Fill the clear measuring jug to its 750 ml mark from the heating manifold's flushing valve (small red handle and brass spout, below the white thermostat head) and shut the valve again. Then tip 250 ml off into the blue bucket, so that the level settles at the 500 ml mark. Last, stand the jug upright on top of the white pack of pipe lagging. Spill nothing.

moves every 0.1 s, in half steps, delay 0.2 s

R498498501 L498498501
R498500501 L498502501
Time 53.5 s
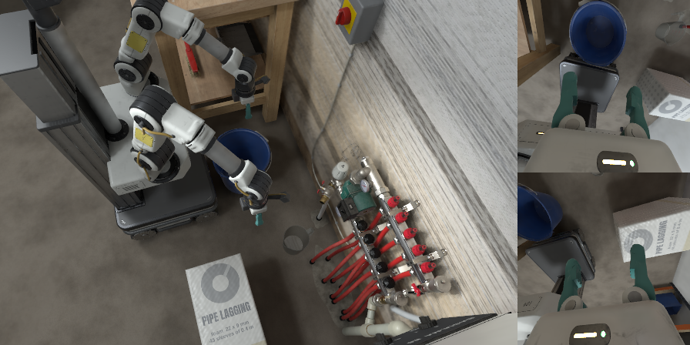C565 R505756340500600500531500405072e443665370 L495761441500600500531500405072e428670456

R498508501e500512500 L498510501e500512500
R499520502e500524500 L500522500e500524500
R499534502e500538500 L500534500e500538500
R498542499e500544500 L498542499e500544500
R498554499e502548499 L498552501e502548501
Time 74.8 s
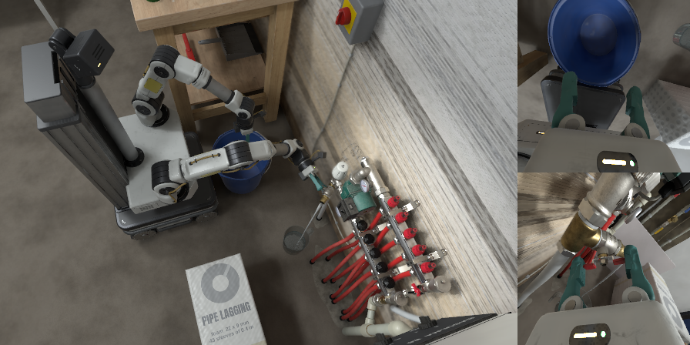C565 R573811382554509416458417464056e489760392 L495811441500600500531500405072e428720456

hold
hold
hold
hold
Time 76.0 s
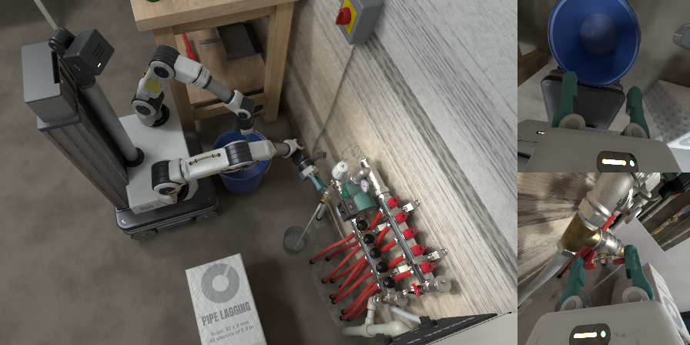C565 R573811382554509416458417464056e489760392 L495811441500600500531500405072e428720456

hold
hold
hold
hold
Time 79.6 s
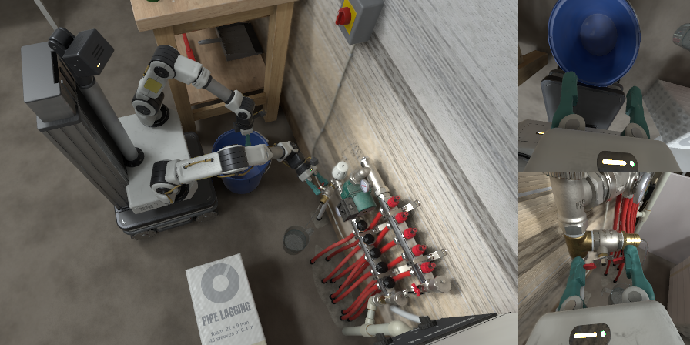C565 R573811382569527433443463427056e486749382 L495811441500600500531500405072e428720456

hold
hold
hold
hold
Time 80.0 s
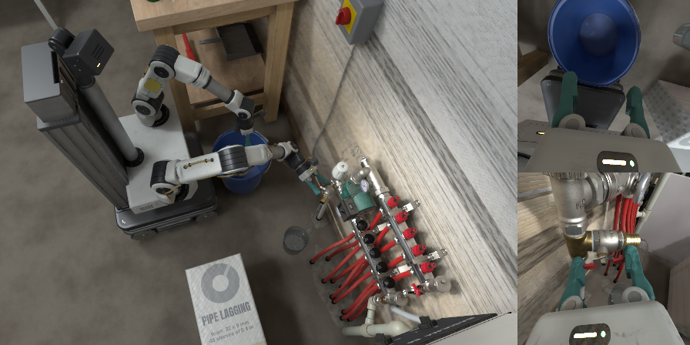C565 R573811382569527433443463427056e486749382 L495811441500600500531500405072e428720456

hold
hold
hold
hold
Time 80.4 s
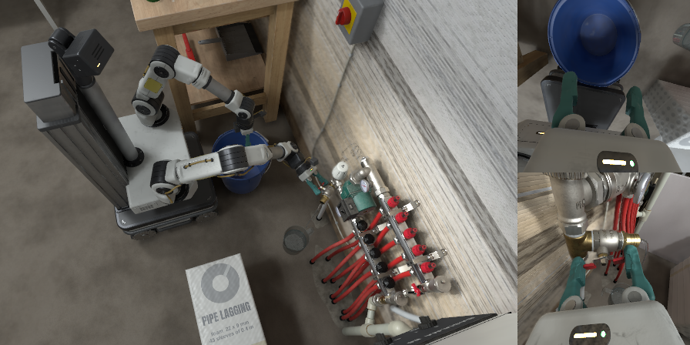C565 R573811382569527433443463427056e486749382 L495811441500600500531500405072e428720456

hold
hold
hold
hold
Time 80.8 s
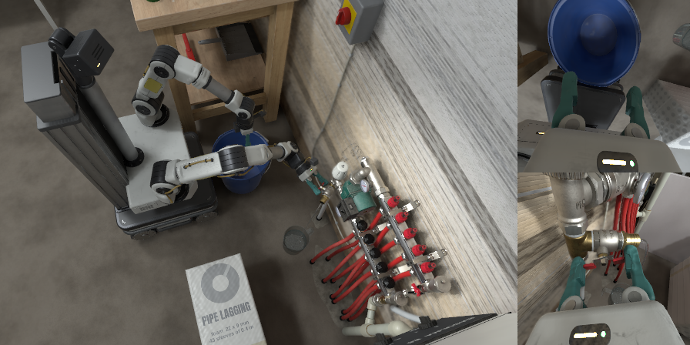C565 R573811382569527433443463427056e486749382 L495811441500600500531500405072e428720456

hold
hold
hold
hold
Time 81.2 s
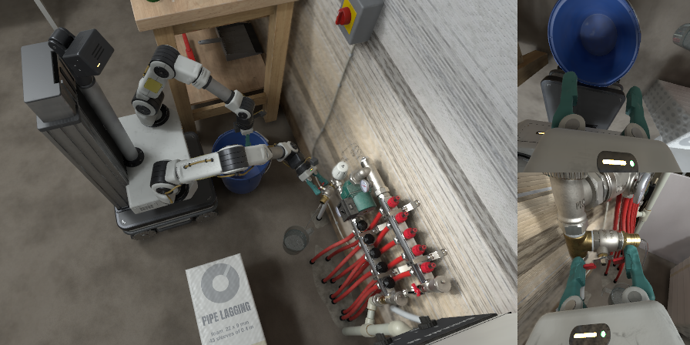C565 R573811382569527433443463427056e486749382 L495811441500600500531500405072e428720456

hold
hold
hold
hold
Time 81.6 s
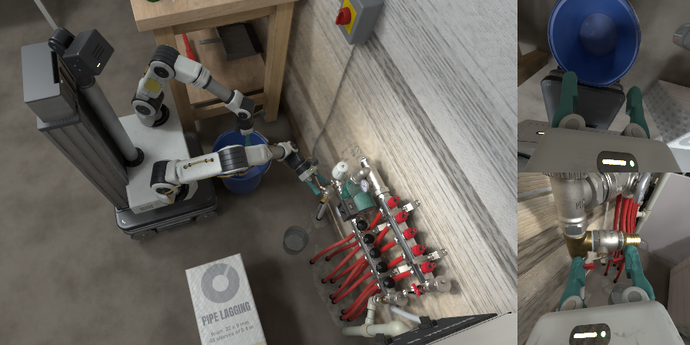C565 R573811382569527433443463427056e486749382 L495811441500600500531500405072e428720456

hold
hold
hold
hold
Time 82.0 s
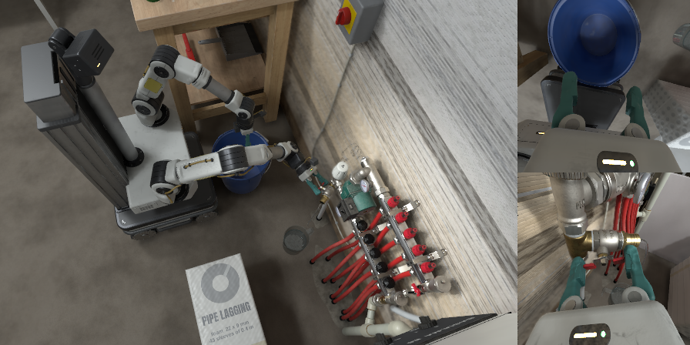C565 R573811382569527433443463427056e486749382 L495811441500600500531500405072e428720456

hold
hold
hold
hold
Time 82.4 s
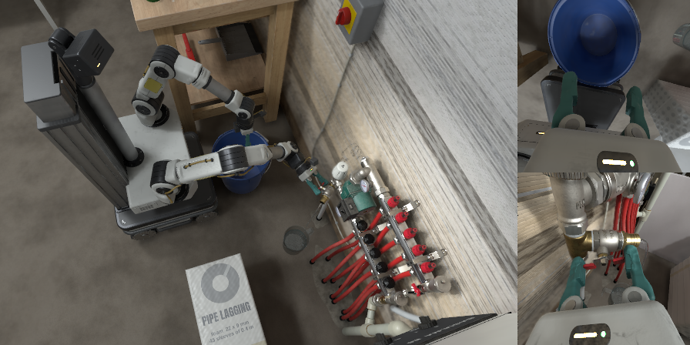C565 R573811382569527433443463427056e486749382 L495811441500600500531500405072e428720456

hold
hold
hold
hold
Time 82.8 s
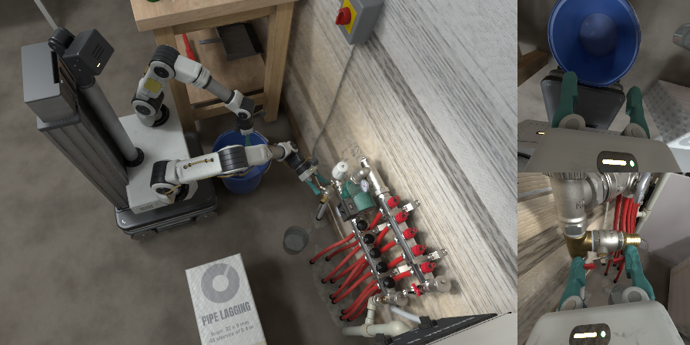C565 R573811382569527433443463427056e486749382 L495811441500600500531500405072e428720456

hold
hold
hold
hold
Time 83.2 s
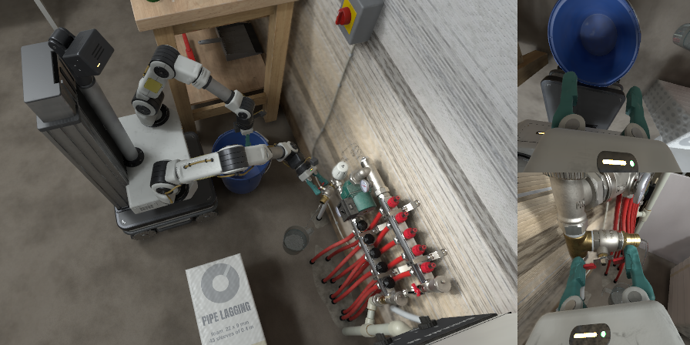C565 R573811382569527433443463427056e486749382 L495811441500600500531500405072e428720456

R501494498502498499500
R500494500513496491500
R500494500525492485500
R502494501533490480500
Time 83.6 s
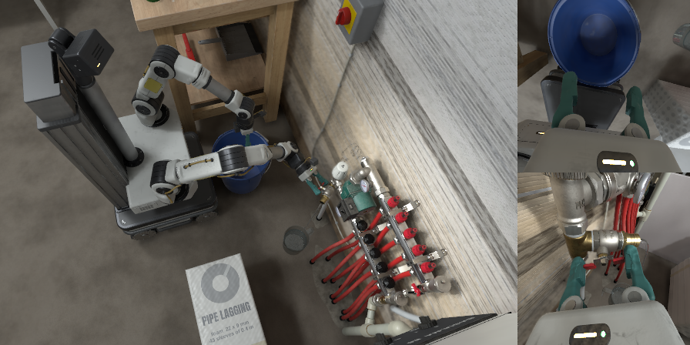C565 R573811382570527434443466426056e485748381 L495811441500600500531500405072e428720456

R502494501533490479500
R502494501535490479500
R502494501535490479500
R502494501535490479500
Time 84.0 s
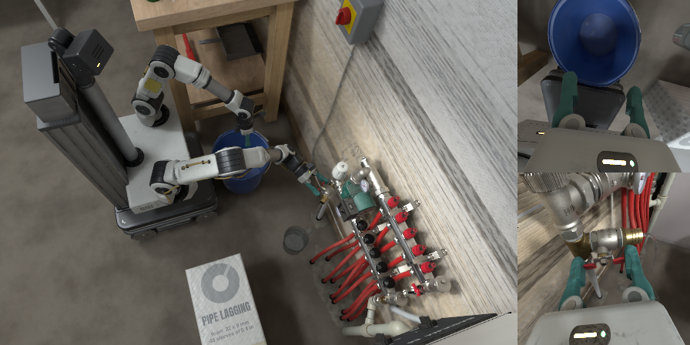C565 R573811382577530444444490418055e483745377 L495811441500600500531500405072e428720456

R502494501534490477500
R501494502533490479500
R501494502533490479500
R501494502523492486500
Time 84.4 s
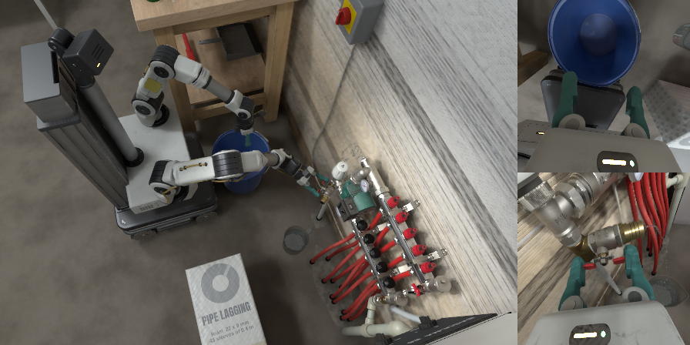C565 R573811383584530455449516416056e482743373 L495811441500600500531500405072e428720456

hold
hold
hold
R502496501503498497517
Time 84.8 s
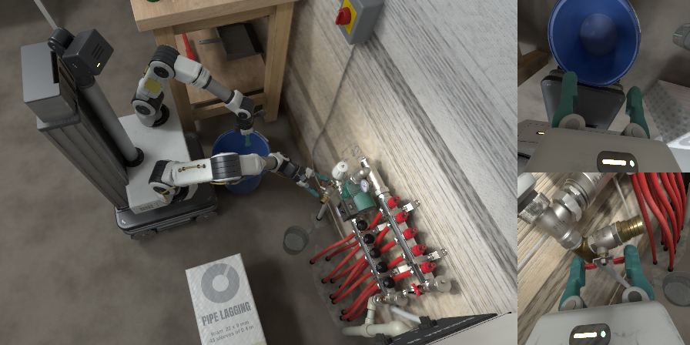C565 R573811383587529460452526416055e481742371 L495811441500600500531500405072e428720456

hold
hold
hold
hold
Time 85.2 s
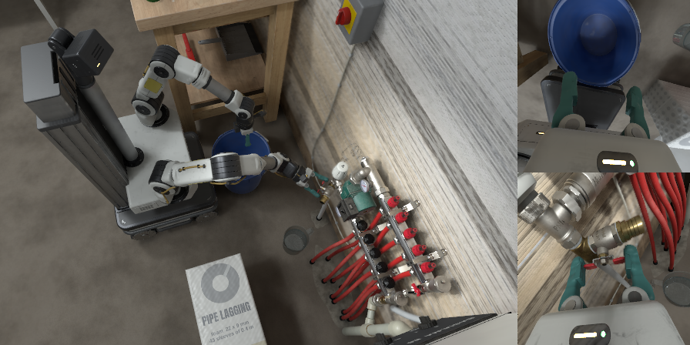C565 R573811383587529460452526416055e481742371 L495811441500600500531500405072e428720456

hold
hold
hold
hold
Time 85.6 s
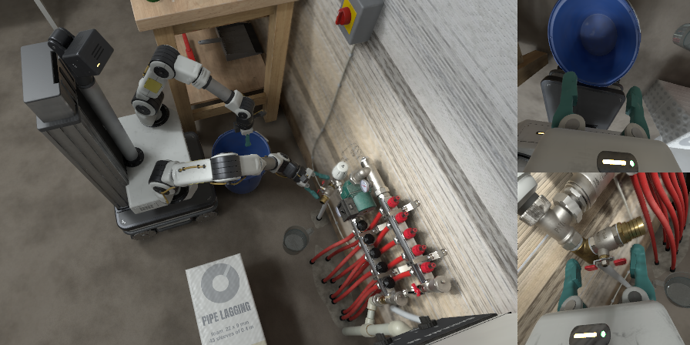C565 R574811383587529461453528416072e481742371 L495811441500600500531500405072e428720456

hold
hold
hold
R499498502
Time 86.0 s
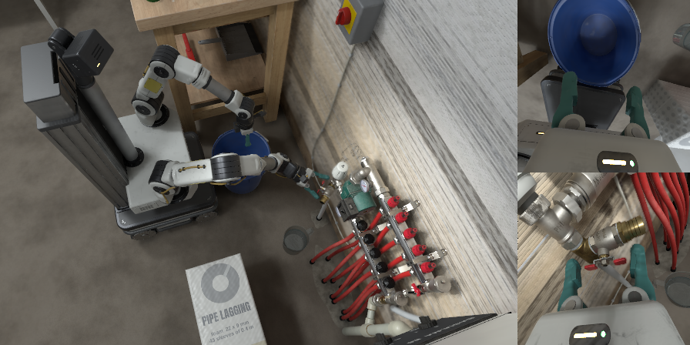C565 R574811383587529461453528416072e481742370 L495811441500600500531500405072e428720456

hold
hold
hold
R488494505
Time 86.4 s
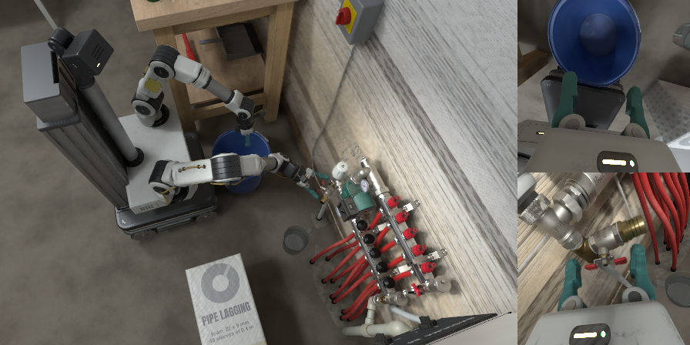C565 R574811383587529461453528416072e481742371 L495811441500600500531500405072e428720456

R474490511498502501500
R450480523
R435478531495500503500
R428488527495490511500e466460496
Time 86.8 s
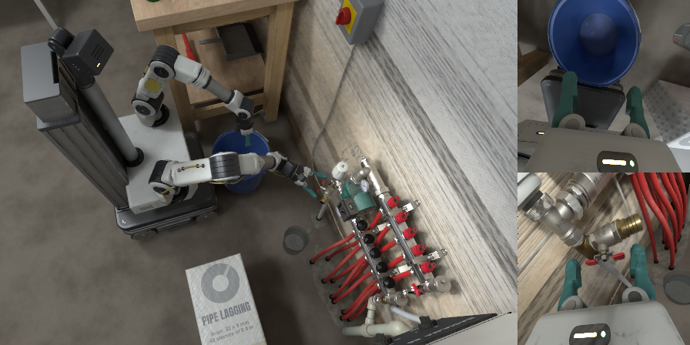C565 R569809385587529460453527416072e479739371 L495811441500600500531500405072e428720456

R435510514496478520500
R454538495498464529500
R473562479499452537500
R482576468496444543500
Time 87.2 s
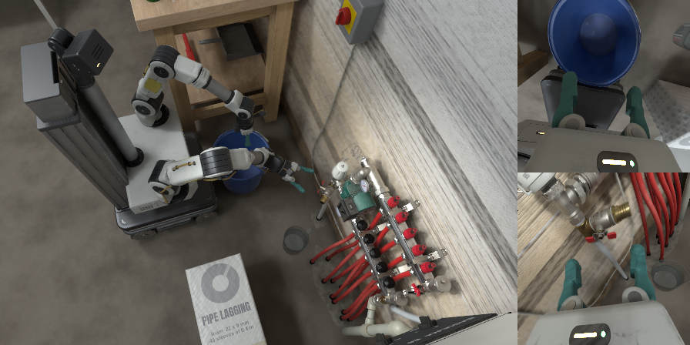C565 R557811388588538471462520410072e472732369 L494811441500600500531500405072e428720456

R481580465493440546500
R480582463487440544500
R478582462483440543500
R478582460478440539500
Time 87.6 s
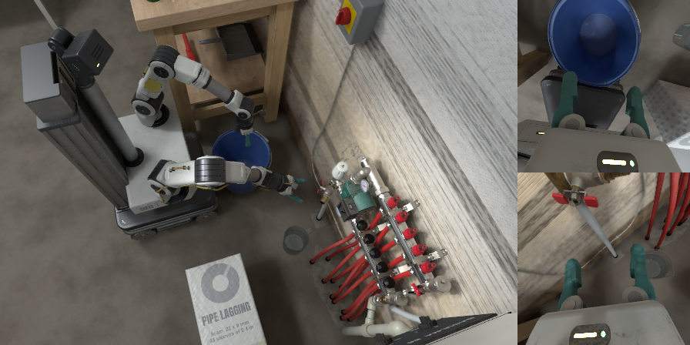C565 R554826382579562501494509401072e470733360 L495811441500600500531500405072e428720456

R478578460475440536484
R479578458470440533500
R479576458466440530476
R479578458464440525500 L499498502
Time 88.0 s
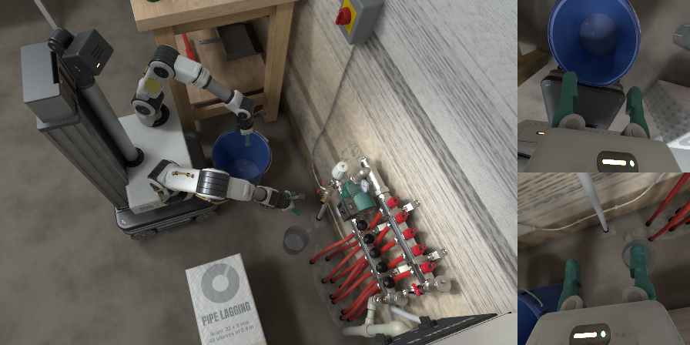C565 R550843374557580517534495406072e473739354 L495811441500600500531500405072e428720456

R481576459461442520500
R481576457458442515500
R483574458455442510500
R486572456455442505500
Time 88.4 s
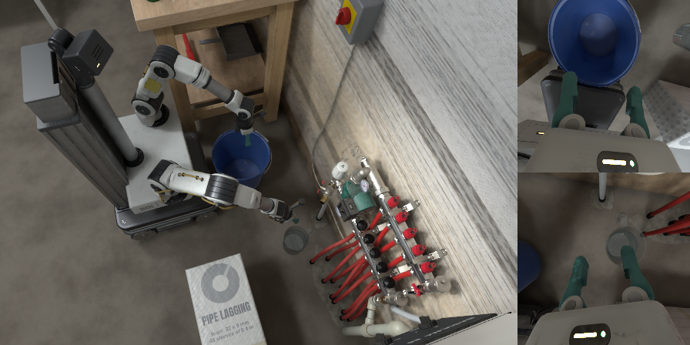C565 R546858366538592513570481431048e480748355 L495811441500600500531500405072e428720456

R487570459456444502500
R488560463463452497500
R490548470470460495500
R494530479479472494500
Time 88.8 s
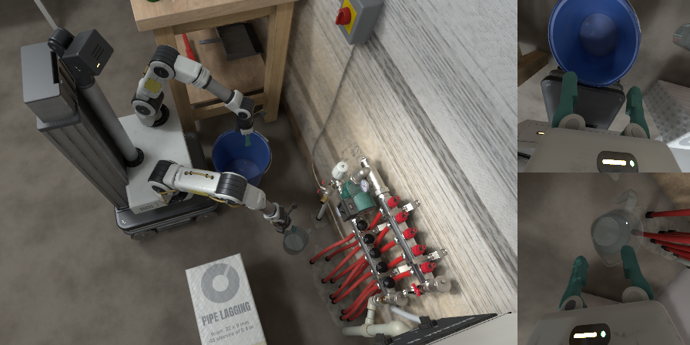C565 R544873358533595500590469469048e486756360 L495811441500600500531500405072e428720456

R497518489485482495500
hold
R500500500
hold
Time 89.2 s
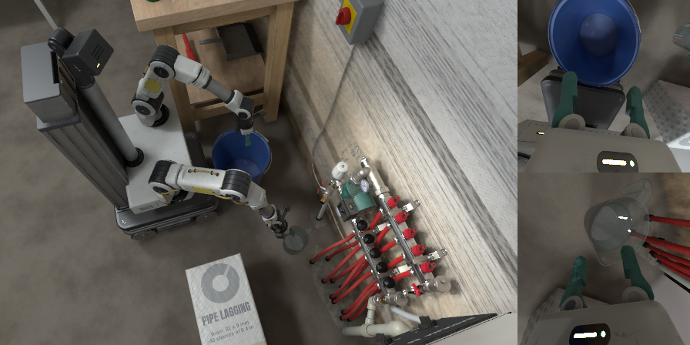C565 R543878355535593494592464486048e489760364 L495811441500600500531500405072e428720456

hold
R503510505500498500500
R503526509500496500500
R503548511
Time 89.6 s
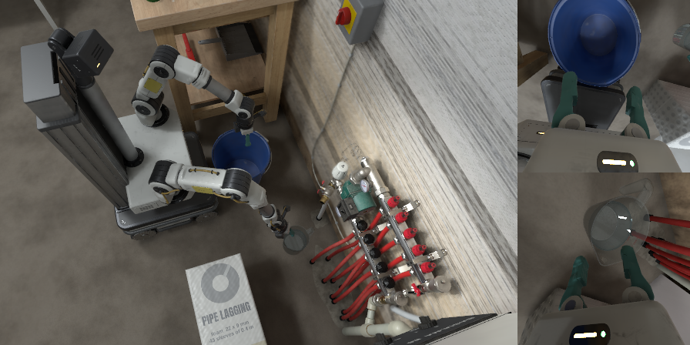C565 R543878355535593494592464486048e489760364 L495811441500600500531500405072e428720456

R502562507501498498500
R501564502
R500556500
R500542500
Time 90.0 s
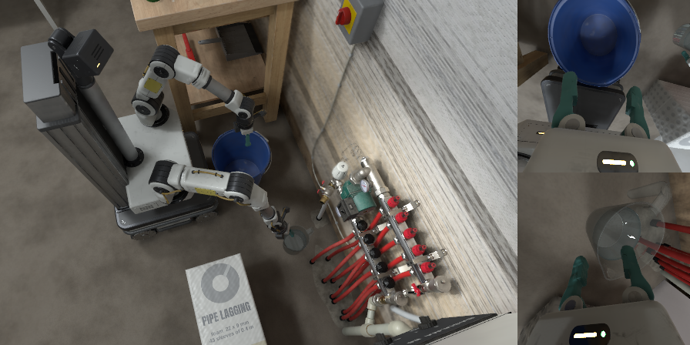C565 R544890356535593495593464487048e491771365 L495811441500600500531500405072e428720456

R498530501
R498516501
hold
hold
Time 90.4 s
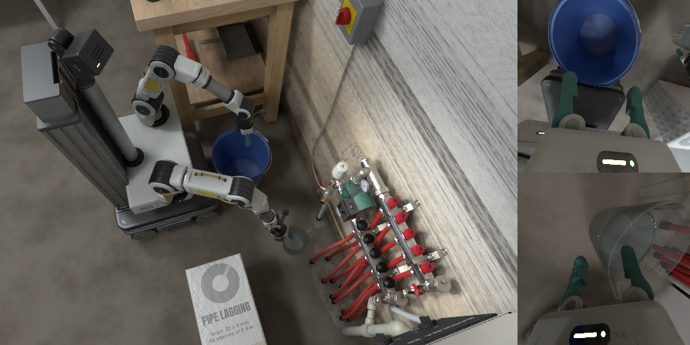C565 R543897357536593495592464487048e492777365 L495811441500600500531500405072e428720456

R500496500500500500460
R500498500500500500460
R500498500500500500460
hold
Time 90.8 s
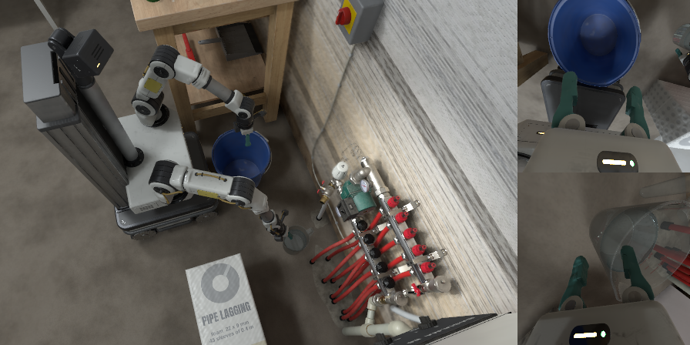C565 R543897357536593495592464487048e492778365 L495811441500600500531500405072e428720456

hold
R500496500500500500471
hold
hold
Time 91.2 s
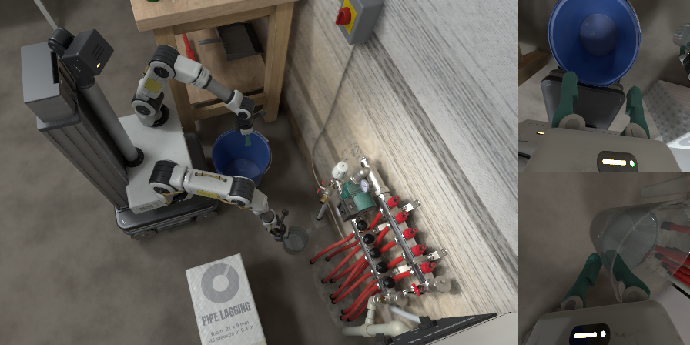C565 R543897357535594495593465487005e492778365 L495811441500600500531500405072e428720456

hold
hold
hold
hold
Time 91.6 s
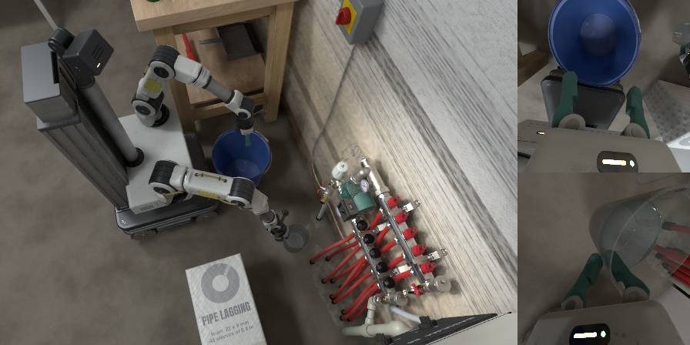C565 R543897357535594496593465487004e492778365 L495811441500600500531500405072e428720456

R502494499
R502492499499500498500
hold
hold
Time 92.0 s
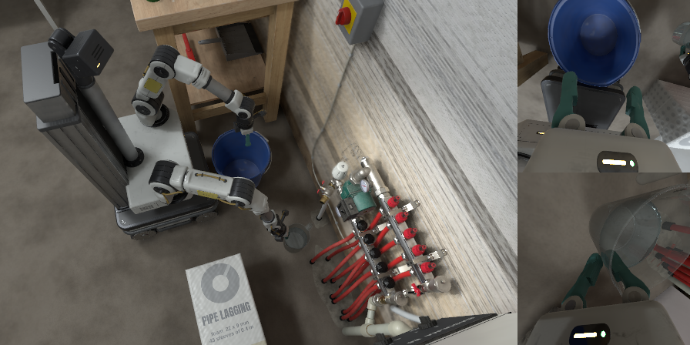C565 R543897357534594496593465487004e492778365 L495811441500600500531500405072e428720456

hold
R500490500 L498494499
R500478500e501482502 L498482499e502484501
R502458501e501464502 L498464499e502466499
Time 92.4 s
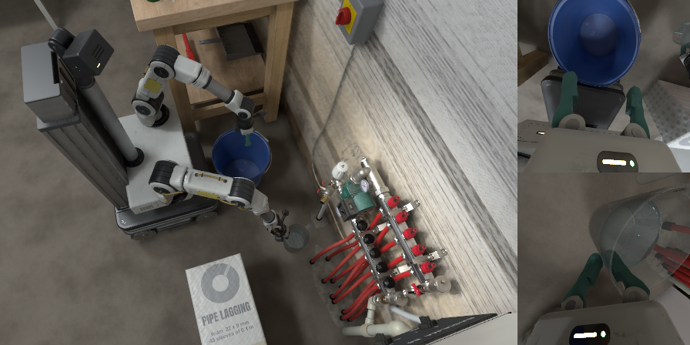C565 R543897356534594495593466487004e492778365 L495811441500600500531500405072e428720456

R502440499e499448502 L499448502e500452500
R500430500e499434502 L498442501e498452499
R498434499500500494500e499438502 L498444501e498454501
R500440500e499446502 L498450499e500456500
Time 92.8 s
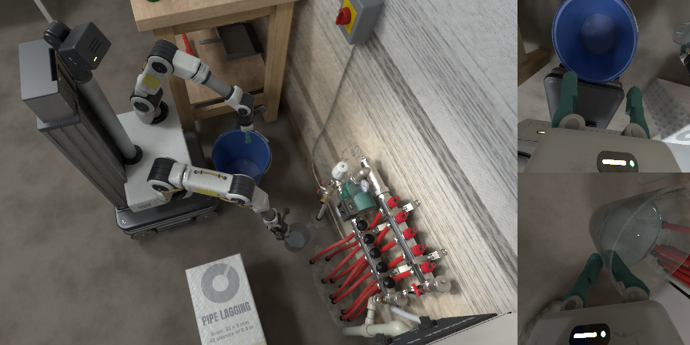C565 R544888356534594495593466488004e492769365 L495802441500600500531500405072e427712456

R500450500e499456502 L500456500e504458499
R502452501e499458502 L500458500e504458499
R500462500e501466502 L499466502e507460498
R500476500e501486502 Le507474498
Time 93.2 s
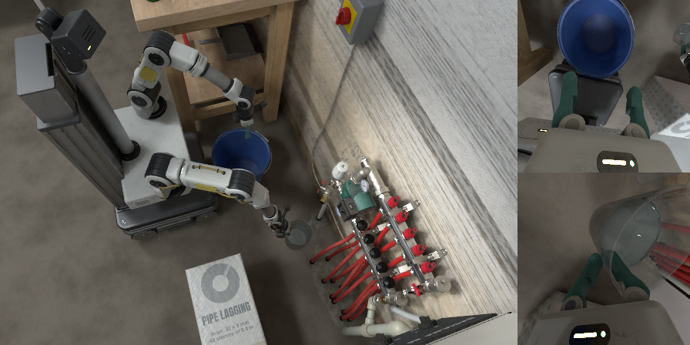C565 R544879356535594495593465487004e492759365 L495793441500600500531500405072e427703457

Re500492500 L498494501
hold
hold
hold
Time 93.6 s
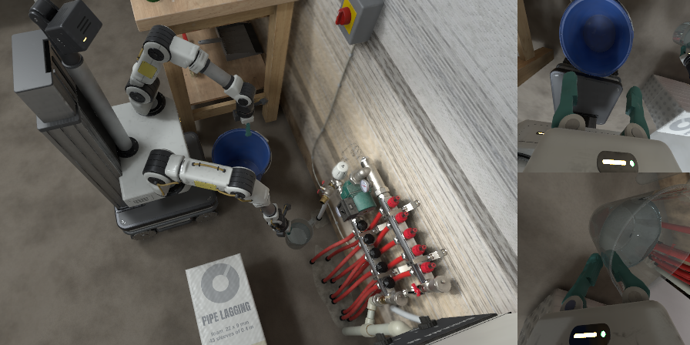C565 R544877356535594495593465487004e492757365 L495791441500600500531500405072e428700456

hold
R496486505 L488500505501502496500
R493478510500500494500 L475504514502502494500
R488466519500502494500 L454508528504506487500
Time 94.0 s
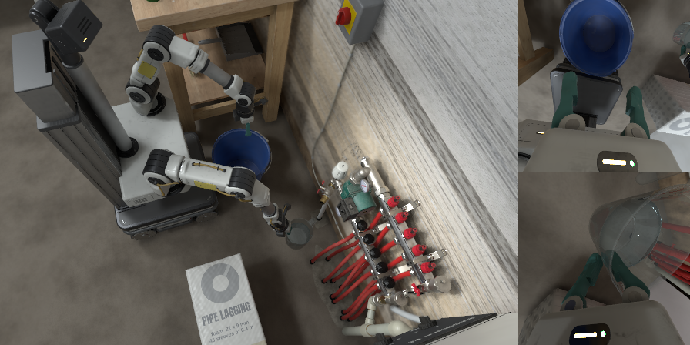C565 R543877357535594495593465487004e492757365 L494791441500600501531500405072e427700456

R484454527 L439504543506508481500
R475440541499504498500 L437480557506512473500
R469428549499506498500 L450450564508514467500
R465420561499506496500 L481424563508514467500
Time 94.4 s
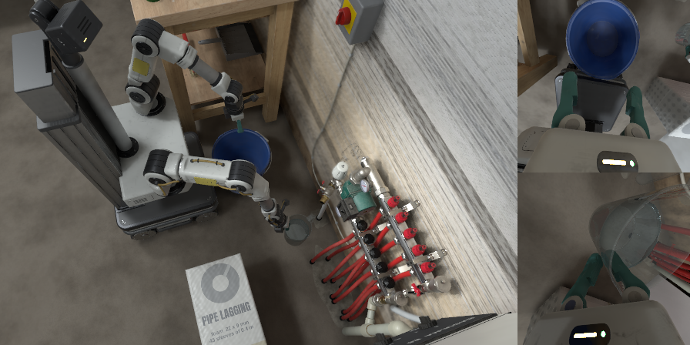C565 R540870362536593494592464486004e492749371 L484791449513599503526500403072e414695460

R462414566501506496500 L512408558507514469500
R458414571501508496500 L542402550505512474500
R456418572501508498500 L556406544505510476500
R455422576499508498500 L570412537504508478500
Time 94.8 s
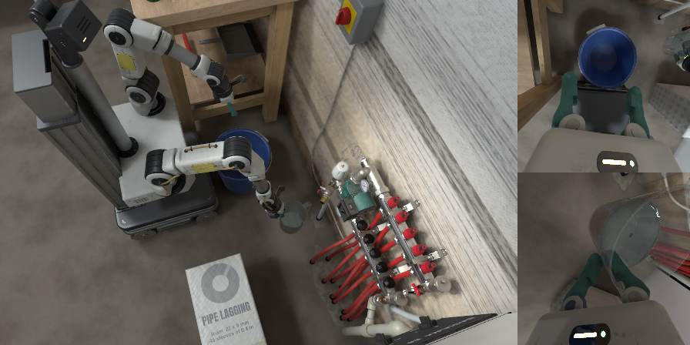C565 R533855374536593493591463481004e487733384 L485776460533594505516499401072e397692464

R455424576499508498500 L580418534504508478500
R453428580501508496500 L589426530504508480500
R452432580501508496500 L590434527502508480500
R450436583501508496500 L587446522501506482500
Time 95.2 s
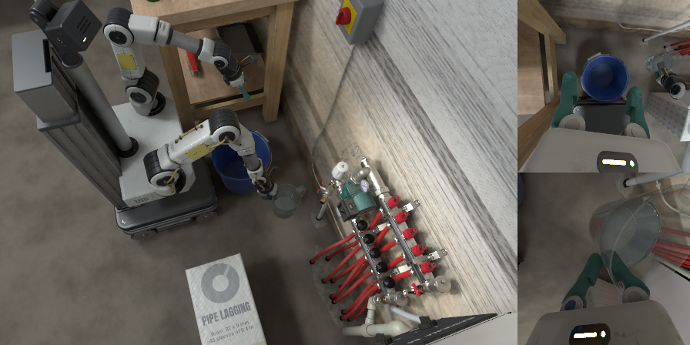C565 R524841389535593491590464476004e476720400 L500760467546589505511500401072e401692464

R450440585499508498500 L582454520501506484500
R447446589499510496500 L563468514501504488500
R446452590501510496500 L541478508
R445456594501510496500 L518490503
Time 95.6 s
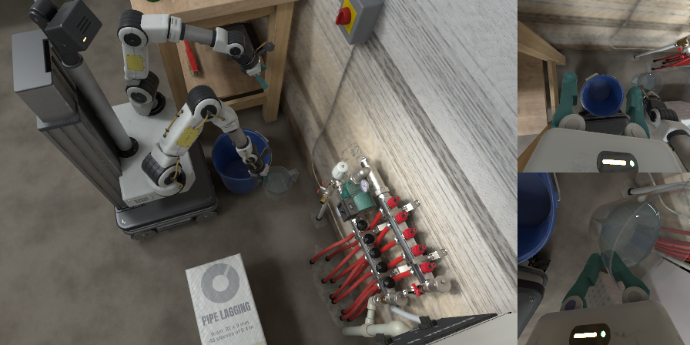C565 R514830405534593488588464471004e458713415 L516751470554584503506500400072e410694464

R443464596499510498500 L506496500
R442472598499510496500
R443482596499508496500
R444490598501508496500 L498498499501502498500
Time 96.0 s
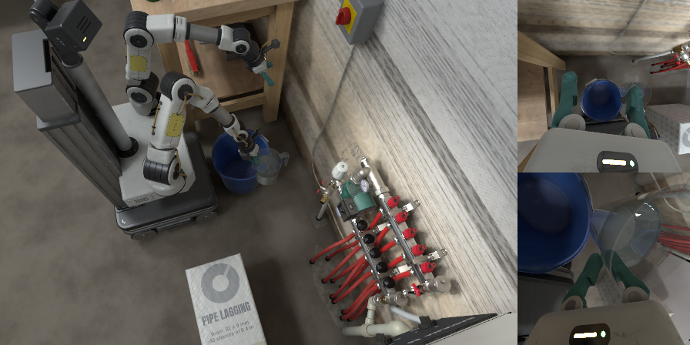C565 R503823423533593486586464464004e438713426 L519750471555583503506500400072e412694463

R443498596499510496500
R446504592499510496500
R451508581499508496500
R459510569501506496500
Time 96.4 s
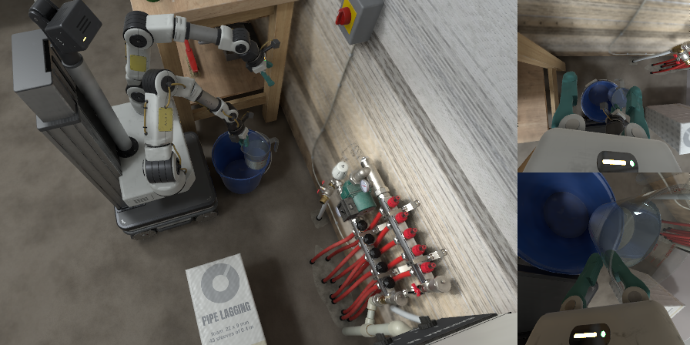C565 R493824442532593484583464458004e424719432 L519750471556583503505500400072e412694463

R468510553499504496500
R479506536499504496500
R487500521
R493496508
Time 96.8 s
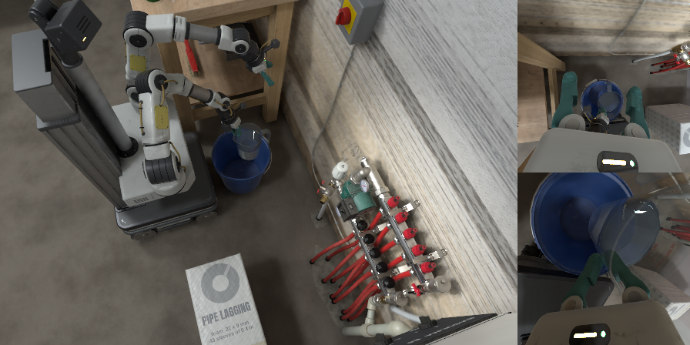C565 R486827454532593483582464455004e419724436 L519750471556583503506500400072e412694463

hold
R500494500
hold
hold
